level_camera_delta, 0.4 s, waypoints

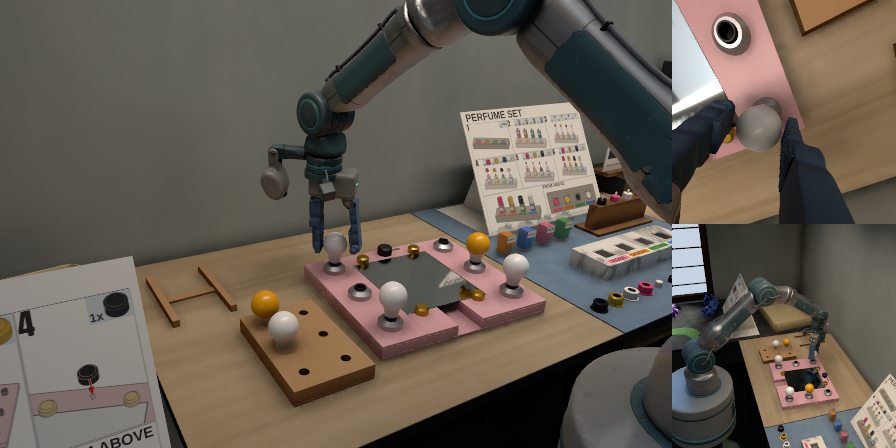R -10 435 920, 0 100 0, -98 0 20, 54. Base. Camera 514, 1 39 92, 100 -4 0

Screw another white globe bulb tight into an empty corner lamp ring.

R506499477500386501500 B500500500
